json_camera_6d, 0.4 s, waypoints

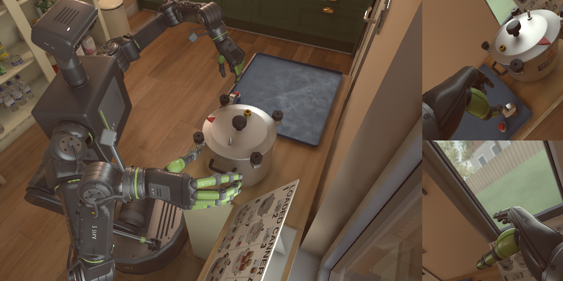R 8 48 595, 77 -33 55, 64 41 -65, 96, tips 15 -12 123, 21 106 124, 4 106 125, -13 107 122, -28 104 102. L 68 -228 1091, 4 65 76, -73 -50 46, 28, tips 15 -17 124, 15 -76 125, 6 -44 74, -10 -40 66, -21 -39 59. Base. Camera 898, -4 -64 -77
{"right": {"position": [0.008, 0.048, 0.595], "rotation": [0.017, -0.850, -0.526, 0.642, 0.413, -0.646], "gripper": 0.096, "thumb": [0.015, -0.012, 0.123], "index": [0.021, 0.106, 0.124], "middle": [0.004, 0.106, 0.125], "ring": [-0.013, 0.107, 0.122], "little": [-0.028, 0.104, 0.102]}, "left": {"position": [0.068, -0.228, 1.091], "rotation": [-0.684, 0.574, -0.451, -0.729, -0.504, 0.463], "gripper": 0.028, "thumb": [0.015, -0.017, 0.124], "index": [0.015, -0.076, 0.125], "middle": [0.006, -0.044, 0.074], "ring": [-0.010, -0.040, 0.066], "little": [-0.021, -0.039, 0.059]}, "base": [0.000, 0.000, 0.000]}

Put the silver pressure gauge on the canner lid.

{"right": {"position": [0.008, 0.048, 0.595], "rotation": [0.018, -0.850, -0.526, 0.642, 0.413, -0.646], "gripper": 0.096, "thumb": [0.015, -0.012, 0.123], "index": [0.021, 0.106, 0.124], "middle": [0.004, 0.106, 0.125], "ring": [-0.013, 0.107, 0.122], "little": [-0.028, 0.104, 0.102]}, "left": {"position": [0.085, -0.199, 1.174], "rotation": [-0.444, 0.702, -0.556, -0.895, -0.317, 0.314], "gripper": 0.027, "thumb": [0.015, -0.017, 0.124], "index": [0.015, -0.076, 0.125], "middle": [0.006, -0.044, 0.074], "ring": [-0.010, -0.041, 0.066], "little": [-0.021, -0.039, 0.060]}, "base": [0.000, 0.000, 0.000]}
